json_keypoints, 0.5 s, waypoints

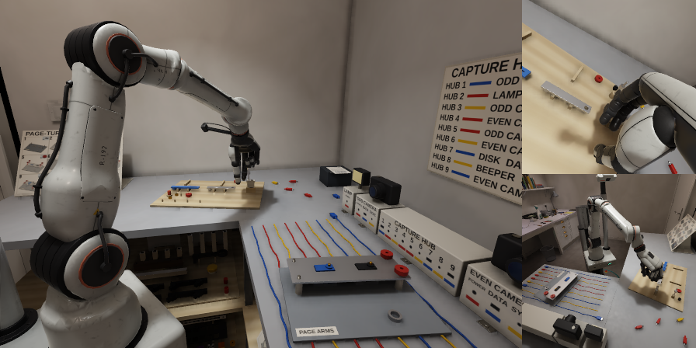R 639 211 95, -2 0 -100, 82 57 -2, 34, tips 21 39 176, 34 94 178, 9 94 178, -14 57 94, -30 55 84. Base. Camera -17 -500 380, 71 65 -27, 67 -74 0
{"arm": {"points": [641.9, 211.7, 215.0, 617.2, 196.1, 95.5, 661.2, 226.6, 94.5], "thumb": [20.9, 39.0, 176.3], "index": [33.9, 93.9, 177.8], "middle": [9.3, 93.9, 177.9], "ring": [-13.8, 57.1, 93.8], "little": [-30.1, 55.5, 84.5]}, "base": [0.0, 0.0, 0.000]}

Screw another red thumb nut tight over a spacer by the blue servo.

{"arm": {"points": [748.1, 348.0, 194.0, 724.5, 333.6, 74.2, 769.3, 363.3, 73.8], "thumb": [21.3, 39.5, 176.5], "index": [33.8, 93.1, 177.9], "middle": [9.3, 93.7, 177.9], "ring": [-14.3, 57.1, 93.6], "little": [-30.4, 55.4, 84.4]}, "base": [0.1, -0.1, 0.000]}
